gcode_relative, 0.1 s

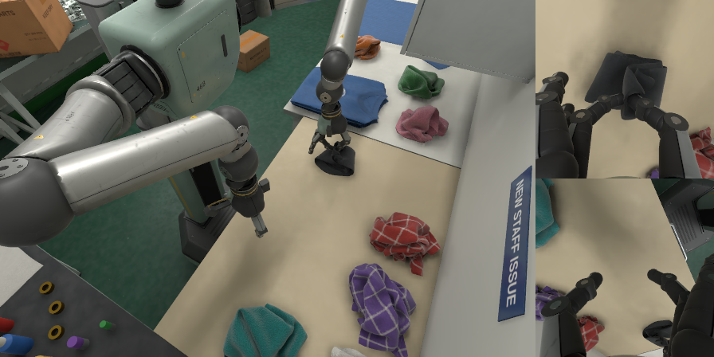R 383 -245 945, 2 0 -100, -87 50 -2, 59, tips 0 -39 145, 23 100 132, 0 38 147, -23 103 129. L 456 168 847, 19 4 -98, 96 18 20, 0, tips 0 12 143, 23 -78 145, 0 -6 144, -23 -78 145. Base. Camera 608 -506 1592, -32 49 -81, 87 49 -4

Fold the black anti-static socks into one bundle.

T1 G91 G1 X0.0 Y0.0 Z0.0 A0.0 B0.0 C0.0 S59.9
T2 G91 G1 X-3.4 Y-0.6 Z-2.9 A-0.1 B-0.1 C-0.2 S0.0
